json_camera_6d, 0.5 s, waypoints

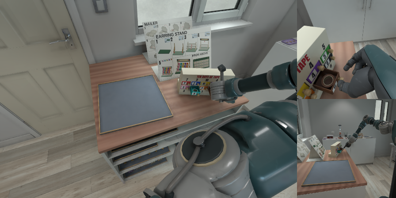R 396 -31 717, 2 6 100, 100 5 -3, 13, tips 15 27 124, 15 67 126, 6 44 74, -10 40 66, -22 39 59. Base. Head -50 48. Camera 1421, 0 -67 -74
{"arm": {"position": [0.396, -0.031, 0.717], "rotation": [0.050, -0.997, 0.056, 0.998, 0.048, -0.027], "gripper": 0.013, "thumb": [0.015, 0.027, 0.124], "index": [0.015, 0.067, 0.126], "middle": [0.006, 0.044, 0.074], "ring": [-0.010, 0.040, 0.066], "little": [-0.022, 0.039, 0.059]}, "base": [0.000, 0.000, 0.000], "head": [-0.872, 0.833]}

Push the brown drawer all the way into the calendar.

{"arm": {"position": [0.405, -0.047, 0.722], "rotation": [0.206, -0.937, 0.281, 0.975, 0.220, 0.018], "gripper": 0.035, "thumb": [0.015, 0.012, 0.124], "index": [0.015, 0.082, 0.125], "middle": [0.006, 0.044, 0.074], "ring": [-0.010, 0.040, 0.066], "little": [-0.021, 0.039, 0.059]}, "base": [0.000, 0.000, 0.000], "head": [-0.872, 0.833]}
